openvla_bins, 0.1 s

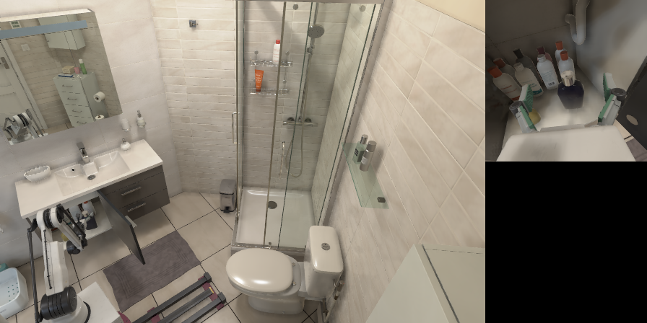R -1237 421 2227, -34 -35 87, 94 -21 28, 124. Base. Camera 2299, 1 -79 -62

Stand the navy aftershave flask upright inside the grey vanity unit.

130 126 121 128 128 128 251 128 128 128
